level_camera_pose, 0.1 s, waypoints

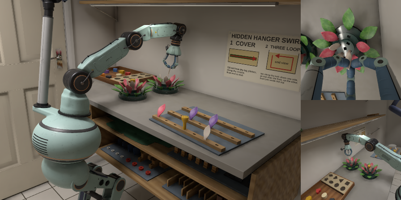R 140 351 1704, -15 99 -1, 99 15 -3, 4, tips 0 -12 132, 7 5 132, -8 5 132. Base. Camera 499, 1 32 95, 100 -2 0
R535588676485599499599515497004t500500500i500500500m500500500 B500500500

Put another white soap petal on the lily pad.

R536594674485599500599514497000t500504498i499495498m501497499
